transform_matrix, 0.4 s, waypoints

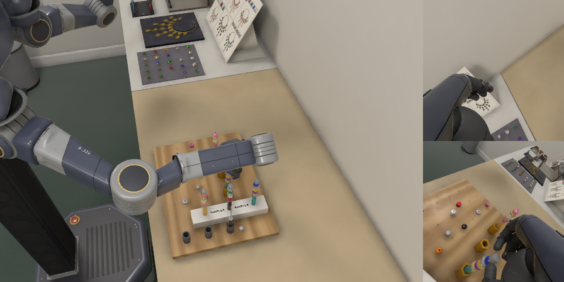R 574 -209 147, -3 2 -100, -21 98 3, 11, tips 18 28 107, 17 65 108, 6 43 74, -10 41 66, -21 39 60. L 505 338 417, 0 0 -100, -100 0 0, 96, tips 15 12 123, 21 -106 124, 4 -106 125, -13 -107 122, -28 -104 102. Base. Camera 390 -814 974, 14 65 -74, 97 -23 -1
right matrix: -0.978 -0.205 -0.035 0.574 -0.206 0.978 0.022 -0.209 0.029 0.029 -0.999 0.147; gripper: 0.011; thumb: 0.018 0.028 0.107; index: 0.017 0.065 0.108; middle: 0.006 0.043 0.074; ring: -0.010 0.041 0.066; little: -0.021 0.039 0.060
left matrix: 0.000 -1.000 -0.002 0.505 -1.000 0.000 0.001 0.338 -0.001 0.002 -1.000 0.417; gripper: 0.096; thumb: 0.015 0.012 0.123; index: 0.021 -0.106 0.124; middle: 0.004 -0.106 0.125; ring: -0.013 -0.107 0.122; little: -0.028 -0.104 0.102
base: 0.000 0.000 0.000

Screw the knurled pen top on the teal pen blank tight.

right matrix: -0.810 -0.586 -0.039 0.575 -0.586 0.810 0.002 -0.207 0.030 0.024 -0.999 0.149; thumb: 0.018 0.029 0.107; index: 0.017 0.065 0.107; middle: 0.006 0.044 0.074
left matrix: 0.000 -1.000 -0.001 0.506 -1.000 0.000 0.000 0.338 0.000 0.001 -1.000 0.416
